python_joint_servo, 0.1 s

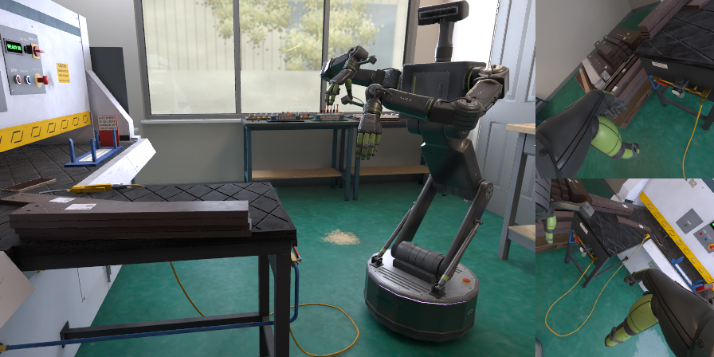R joints 110 65 -85 136 78 -91 74, 387 -227 288, -1 0 -100, 100 -9 -1, 96, tips 15 -12 123, 24 105 124, 6 106 125, -10 40 66, -22 39 60. L joints 69 13 -70 86 30 -105 98, 567 48 128, 6 -8 -99, -78 -62 1, 66, tips 15 -6 125, 21 -88 126, 4 -88 125, -12 -88 122, -28 -90 109. Torso joints 394. Base. Camera 1529 849 359, -56 -79 -26, -82 58 0
right.servo_j([1.928, 1.142, -1.481, 2.370, 1.356, -1.591, 1.293])
right.gripper.move(0.096)
right.move_thumb(0.015, -0.012, 0.123)
right.move_index(0.024, 0.105, 0.124)
right.move_middle(0.006, 0.106, 0.125)
right.move_ring(-0.010, 0.040, 0.066)
right.move_little(-0.022, 0.039, 0.060)
left.servo_j([1.206, 0.223, -1.225, 1.504, 0.525, -1.831, 1.719])
left.gripper.move(0.066)
left.move_thumb(0.015, -0.006, 0.125)
left.move_index(0.021, -0.088, 0.126)
left.move_middle(0.004, -0.088, 0.125)
left.move_ring(-0.012, -0.088, 0.122)
left.move_little(-0.028, -0.090, 0.109)
torso.move(0.394)
base.move(0.000, 0.000, 0.000)

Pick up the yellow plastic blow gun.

right.servo_j([1.929, 1.136, -1.481, 2.369, 1.356, -1.594, 1.296])
right.move_index(0.024, 0.106, 0.124)
right.move_middle(0.005, 0.106, 0.125)
right.move_little(-0.021, 0.039, 0.060)
left.servo_j([1.205, 0.225, -1.224, 1.505, 0.526, -1.829, 1.718])
base.move(-0.014, -0.041, 0.043)
